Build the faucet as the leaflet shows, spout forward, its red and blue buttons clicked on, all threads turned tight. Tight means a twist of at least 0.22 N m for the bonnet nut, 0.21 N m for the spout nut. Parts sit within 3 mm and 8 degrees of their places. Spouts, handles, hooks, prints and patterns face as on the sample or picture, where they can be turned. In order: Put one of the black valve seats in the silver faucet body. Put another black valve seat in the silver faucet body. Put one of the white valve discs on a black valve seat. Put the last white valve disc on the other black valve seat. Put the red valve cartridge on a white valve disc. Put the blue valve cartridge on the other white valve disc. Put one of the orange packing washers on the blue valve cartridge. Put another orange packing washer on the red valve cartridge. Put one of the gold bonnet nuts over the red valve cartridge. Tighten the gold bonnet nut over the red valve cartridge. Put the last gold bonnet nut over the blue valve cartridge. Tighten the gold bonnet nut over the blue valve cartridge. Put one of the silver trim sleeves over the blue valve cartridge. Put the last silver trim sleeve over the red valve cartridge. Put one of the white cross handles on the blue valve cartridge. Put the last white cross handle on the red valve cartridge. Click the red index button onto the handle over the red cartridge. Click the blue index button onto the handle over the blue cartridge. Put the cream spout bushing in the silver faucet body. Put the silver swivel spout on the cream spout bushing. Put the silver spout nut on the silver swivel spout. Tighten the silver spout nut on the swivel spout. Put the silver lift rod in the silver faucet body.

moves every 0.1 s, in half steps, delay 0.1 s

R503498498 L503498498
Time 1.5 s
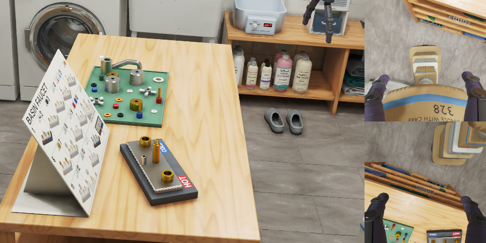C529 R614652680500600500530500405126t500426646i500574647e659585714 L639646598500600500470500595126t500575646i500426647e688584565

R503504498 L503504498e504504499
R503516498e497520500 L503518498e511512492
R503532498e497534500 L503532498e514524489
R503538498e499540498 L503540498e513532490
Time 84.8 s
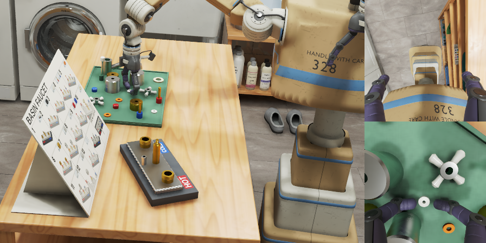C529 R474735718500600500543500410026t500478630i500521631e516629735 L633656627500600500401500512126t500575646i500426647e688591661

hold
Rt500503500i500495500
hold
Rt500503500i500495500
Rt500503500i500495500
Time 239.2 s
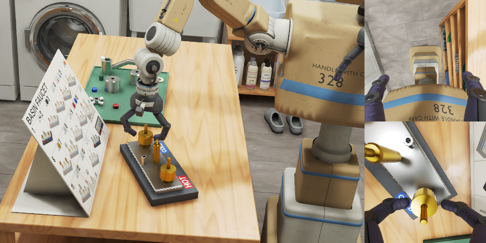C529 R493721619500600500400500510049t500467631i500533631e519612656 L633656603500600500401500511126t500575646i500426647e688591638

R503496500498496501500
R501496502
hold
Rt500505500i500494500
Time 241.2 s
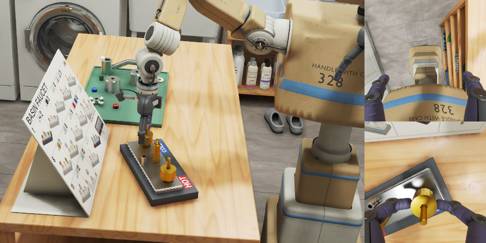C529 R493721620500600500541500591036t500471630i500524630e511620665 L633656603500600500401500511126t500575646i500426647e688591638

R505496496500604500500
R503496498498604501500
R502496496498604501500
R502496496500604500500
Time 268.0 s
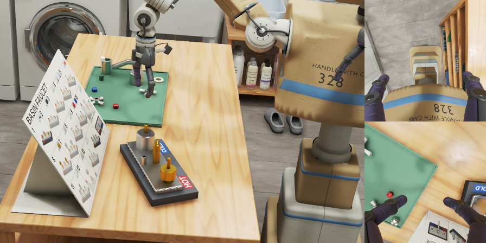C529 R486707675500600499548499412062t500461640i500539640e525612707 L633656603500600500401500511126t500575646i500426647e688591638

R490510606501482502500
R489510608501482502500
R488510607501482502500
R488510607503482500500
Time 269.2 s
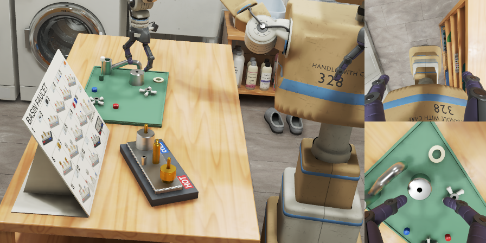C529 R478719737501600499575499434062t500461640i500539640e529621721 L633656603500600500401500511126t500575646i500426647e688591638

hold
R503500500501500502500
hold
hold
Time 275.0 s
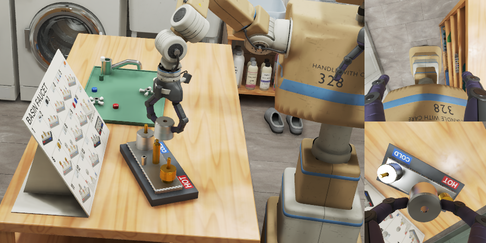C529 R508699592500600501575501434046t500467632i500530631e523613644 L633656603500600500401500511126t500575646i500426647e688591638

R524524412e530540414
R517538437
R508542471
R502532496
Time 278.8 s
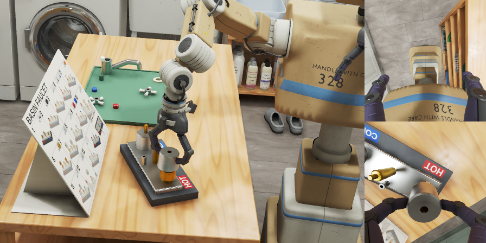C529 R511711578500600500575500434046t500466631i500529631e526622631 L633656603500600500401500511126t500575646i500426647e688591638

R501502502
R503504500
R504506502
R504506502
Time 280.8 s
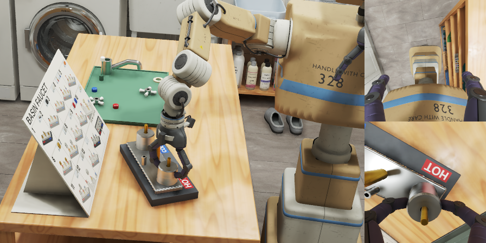C529 R511722578500600500575500434046t500466631i500529631e524628629 L633656603500600500401500511126t500575646i500426647e688591638

R502506503t500509498i500486495
R502496503
hold
hold
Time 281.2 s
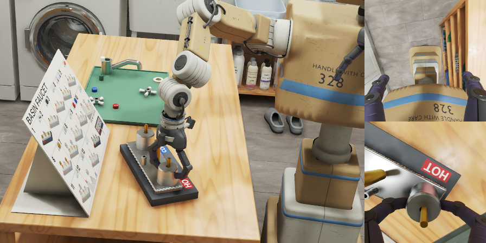C529 R511722578500600500575500434046t500466632i500529630e524628629 L633656603500600500401500511126t500575646i500426647e688591638

hold
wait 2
R502496503500498500500t500506498i500492498
R502496503500496500500t500501500i500498500
R501496502500496500500t500498502i500501500
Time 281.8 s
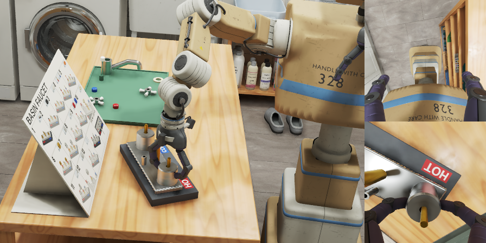C529 R511722578500600500576500435048t500465632i500529630e524628630 L633656603500600500401500511126t500575646i500426647e688591638

R501496502501496502500t500496505i500503501
R502496503501494502500t500494509i500509510
Rt500495508i500510511
Rt500500502i500507508
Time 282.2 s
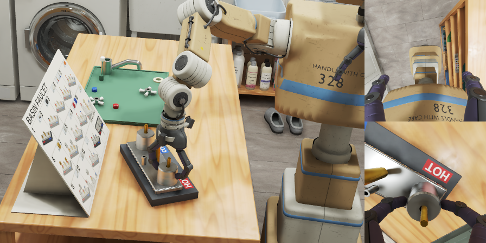C529 R511722578500600501579501438063t500459641i500538638e524628629 L633656603500600500401500511126t500575646i500426647e688591638

Rt500503498i500501502
hold
Ri500499499
Rt500499500
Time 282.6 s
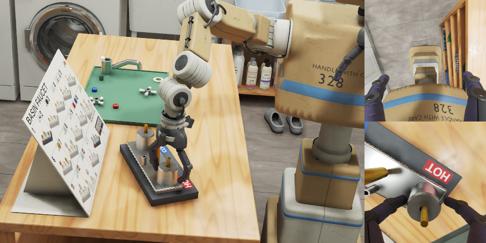C529 R511722578500600500579501438061t500462639i500539641e524628629 L633656603500600500401500511126t500575646i500426647e688591638

hold
R503486500
R504466502
R500440507
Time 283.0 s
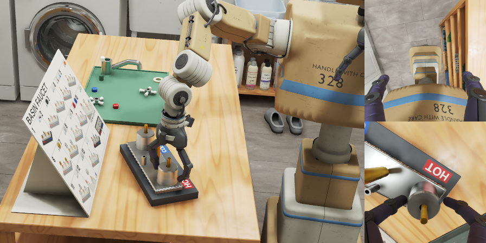C529 R511719578500600500579501438062t500461639i500539640e525626630 L633656603500600500401500511126t500575646i500426647e688591638

R495418516
R485416536500506500500
R470432563500512500500
R457454585500516500500
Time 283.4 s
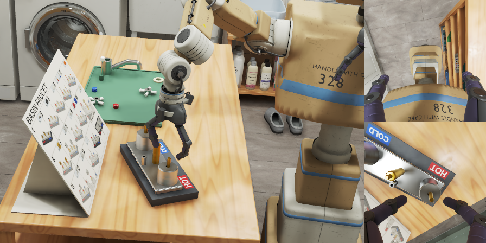C529 R507703585500600500576500435062t500461639i500539640e524617639 L633656603500600500401500511126t500575646i500426647e688591638

R453480593500516500500
R450494596501518502500
R451498597503518500500
R452498596503518500500
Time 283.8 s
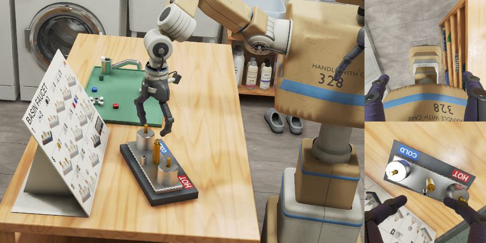C529 R495701608500600499566499425062t500461639i500539640e515617657 L633656603500600500401500511126t500575646i500426647e688591638

R451500597501518502500e482504572
R449502599501518502500e491496567
R450504600503518500500e496498561
R452510596503518500500e494508555
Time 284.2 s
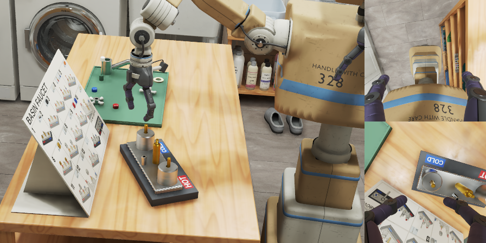C529 R485702626500600499557499418062t500461639i500539640e512617673 L633655603500600500401500511126t500575646i500426647e688591638

R451518597501518502500e491516554
R453522593501516502500
R453526593501516502500
R451526595501518502500
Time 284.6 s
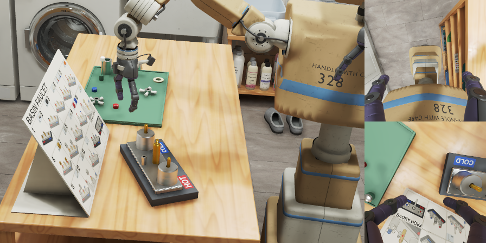C529 R474707646500600499546499411062t500461639i500539640e510621685 L633656603500600500401500511126t500575646i500426647e688591638

R453526593501518502500
R453526593501518502500
R453526593501516502500
R452526592502516503500
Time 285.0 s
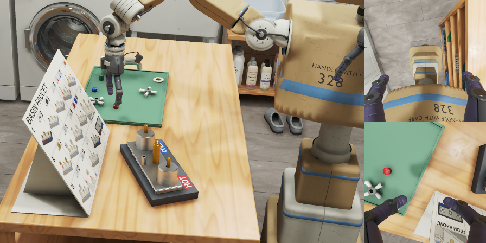C529 R463714665501600499534499406062t500461639i500539640e510625692 L633656603500600500401500511126t500575646i500426647e688591638

R451526595502518503500
R455524589501518502500
R454526588501516502500
R461526577501514502500
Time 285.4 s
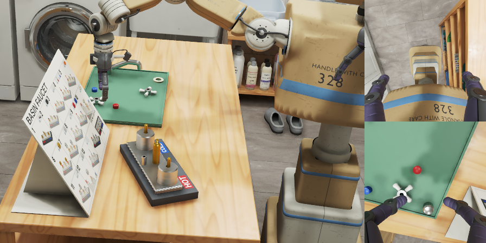C529 R452720685500600499521499402062t500461639i500539640e507632693 L633656603500600500401500511126t500575646i500426647e688591638

R475526554501510502500
R487520530
hold
R502498503
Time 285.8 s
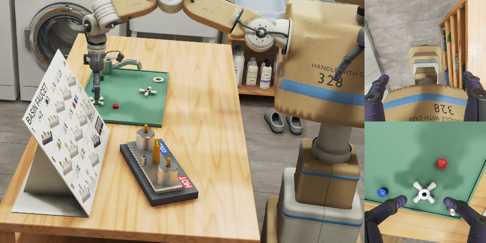C529 R448725692500600500517500401062t500461639i500539640e505638692 L633656603500600500401500511126t500575646i500426647e688591638

hold
hold
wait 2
R504498499
hold
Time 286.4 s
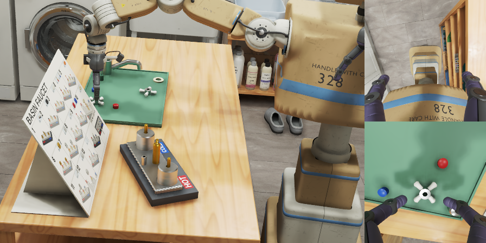C529 R448725692500600500517500401062t500461639i500539640e505638692 L633656603500600500401500511126t500575646i500426647e688591638

hold
hold
R507508502t500506496i500488491
R507522502t500512491
R506530501i500489492
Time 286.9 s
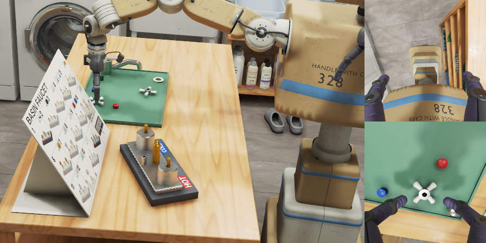C529 R449727692500600500517500401046t500467635i500530634e505639693 L633656603500600500401500511126t500575646i500426647e688591638

R506530501i500498497
R504524502i500497499
R504516502t500502499
R503506500t500493503i500497499
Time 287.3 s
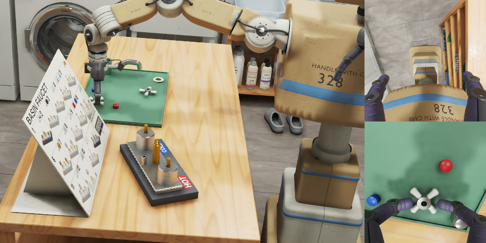C529 R449733692500600500517500401037t500473630i500526631e504642693 L633656603500600500401500511126t500575646i500426647e688591638

R503500500t500502500i500499500
hold
hold
Rt500505499i500495500
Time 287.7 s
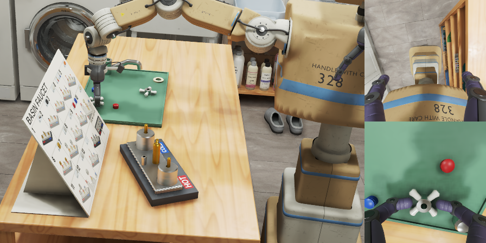C529 R449734692500600500517500401034t500474631i500525630e504643693 L633656603500600500401500511126t500575646i500426647e688591638

Rt500504499
Rt500504500i500495500
Ri500495500
Rt500502500i500495500
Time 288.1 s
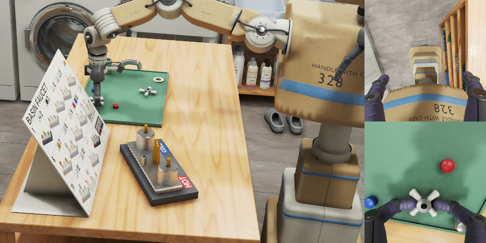C529 R449734692500600500517500401025t500478630i500520630e504643693 L633656603500600500401500511126t500575646i500426647e688591638

Rt500503500i500495500
Rt500499500i500499500
Rt500502498i500495497
Rt500506496i500490494
Rt500509495i500487492
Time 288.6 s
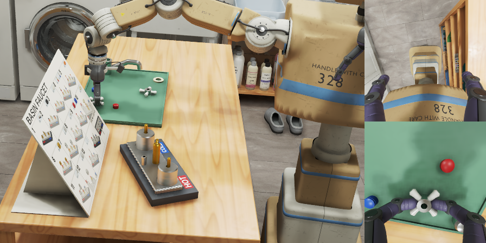C529 R449734692500600500517500401020t500479630i500516630e504643693 L633656603500600500401500511126t500575646i500426647e688591638

Rt500508496i500488494
Rt500509496i500487494
Rt500509497
hold
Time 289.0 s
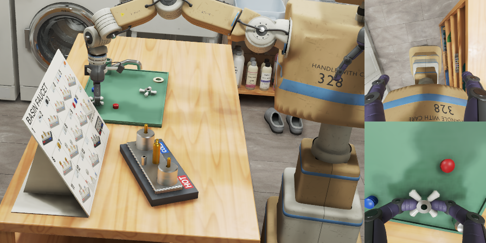C529 R449734692500600500517500401018t500481629i500516630e504643693 L633656603500600500401500511126t500575646i500426647e688591638

Ri500486493
R504494499
R510478493500496500500
R518462481500490500500
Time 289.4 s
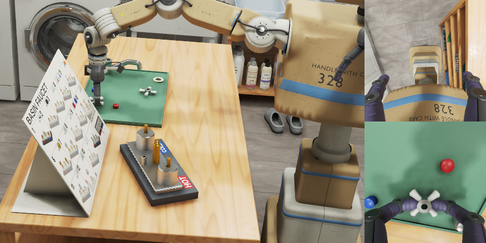C529 R449732691500600500518500402018t500481630i500516630e504641693 L633656603500600500401500511126t500575646i500426647e688591638

R533454457500482500500
R545454433500474500500
R552454420500468500500
R556456415499464498500
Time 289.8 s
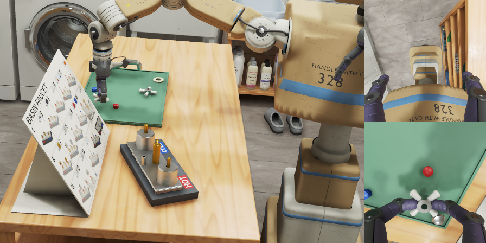C529 R457723678499600500536501407018t500481630i500516630e508631695 L633656603500600500401500511126t500575646i500426647e688591638

R556460415499464498500
R556462415499466498500
R558464414499466498500
R558464414499464498500
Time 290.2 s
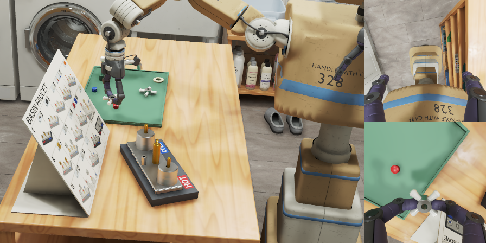C529 R469715659499600500559501419018t500481630i500516630e510625692 L633656603500600500401500511126t500575646i500426647e688591638

R558466414499464498500
R558468414499464498500
R558470411499464498500
R558470411499464498500e504480442
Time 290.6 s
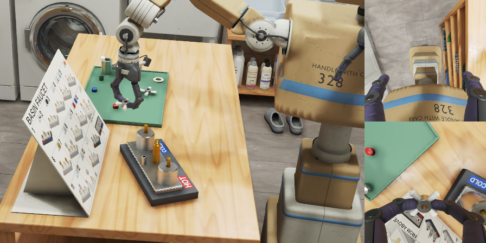C529 R480709643499600501576501435018t500481630i500516630e510621684 L633656603500600500401500511126t500575646i500426647e688591638

R558474411499464498500
R556482418499466498500
R545496433497472500500
R532506456497480500500
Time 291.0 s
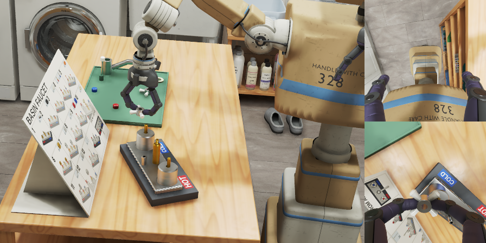C529 R491706624499600501590501457018t500481630i500516630e512617671 L633656603500600500401500511126t500575646i500426647e688591638

R514504479
R506498495499498498500
hold
hold
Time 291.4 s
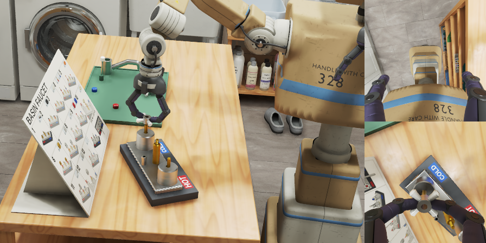C529 R494707620500600500593500463018t500481630i500516630e512618669 L633656603500600500401500511126t500575646i500426647e688591638

R501496502
hold
Rt500513493i500479487
R500500503t500518489i500472480
R500502503t500519488i500472479
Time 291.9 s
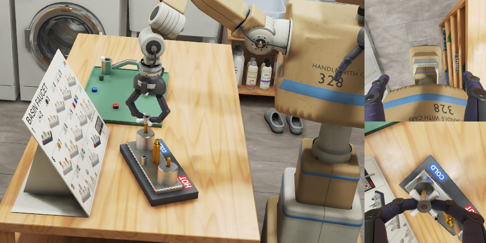C529 R494707619500600500593500463018t500481630i500516630e512618669 L633656603500600500401500511126t500575646i500426647e688591638

R502506503t500520488i500471479
R502508503
R502508503
R501508502
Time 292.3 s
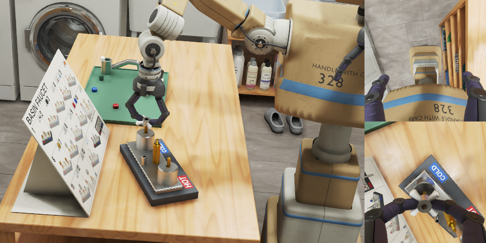C529 R494710620500600500593500463018t500482630i500516630e511619669 L633656603500600500401500511126t500575646i500426647e688591638

R503508500
R503508500
R504510502
R504514502
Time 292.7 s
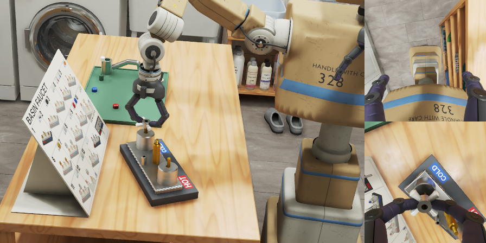C529 R494711620500600500593500463018t500481630i500516630e511620668 L633656603500600500401500511126t500575646i500426647e688591638

R503518500
R503518500
R503516500
R503516500
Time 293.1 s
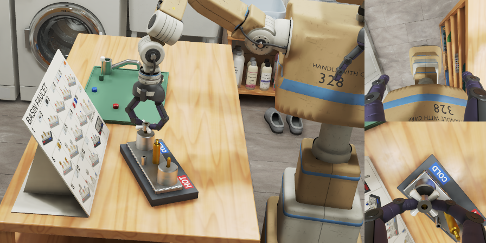C529 R494713620500600500593500463018t500481630i500516630e510621668 L633656603500600500401500511126t500575646i500426647e688591638

R503516500
R503518500
R503518500
R503516500
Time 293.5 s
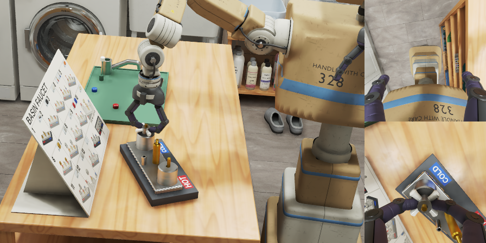C529 R494716620500600500593500463018t500481629i500516630e509623668 L633656603500600500401500511126t500575646i500426647e688591638

R503516500
R501496502
hold
hold
